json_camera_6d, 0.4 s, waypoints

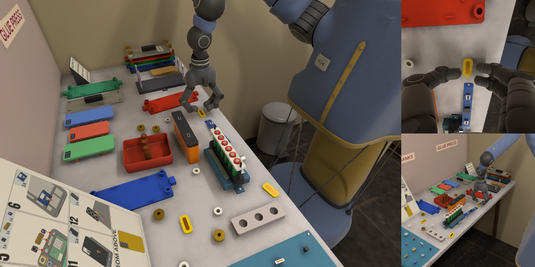R 4 -92 873, 3 75 66, 93 -26 25, 26, tips 0 -25 158, 15 24 160, -15 24 160. Camera 530, -2 -75 -66
{"arm": {"position": [0.004, -0.092, 0.873], "rotation": [-0.362, -0.608, 0.706, 0.932, -0.259, 0.254], "gripper": 0.026, "thumb": [0.000, -0.025, 0.158], "index": [0.015, 0.024, 0.160], "middle": [-0.015, 0.024, 0.160]}}

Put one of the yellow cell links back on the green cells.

{"arm": {"position": [0.004, -0.078, 0.886], "rotation": [-0.362, -0.608, 0.706, 0.932, -0.259, 0.254], "gripper": 0.026, "thumb": [0.000, -0.025, 0.159], "index": [0.015, 0.023, 0.160], "middle": [-0.015, 0.024, 0.161]}}
